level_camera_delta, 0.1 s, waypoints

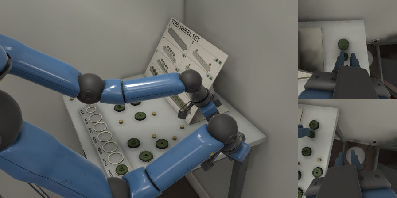R 242 717 660, 35 87 35, 70 0 -71, 24. L 221 739 856, 49 87 9, 17 0 -98, 22. Base. Camera 1596, -2 59 81, 100 4 0

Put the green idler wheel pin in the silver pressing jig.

R500501500500500500500 L500505507500492500500 B500500500
